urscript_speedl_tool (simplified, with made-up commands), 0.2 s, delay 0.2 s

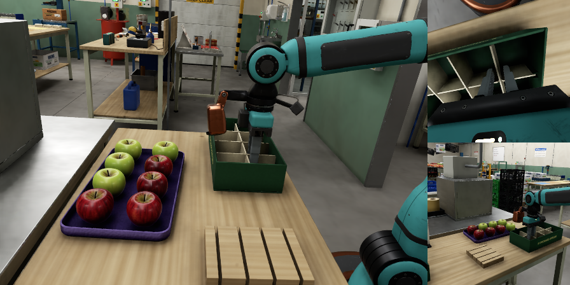R 121 322 702, 0 100 0, 5 0 -100, 22. Camera 1238, 3 39 92, 100 -8 0

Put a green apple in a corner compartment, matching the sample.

speedl(in_tool([-0.136, -0.022, -0.135, 0.00, -0.01, -0.02]), a=5)
rq_move(204)
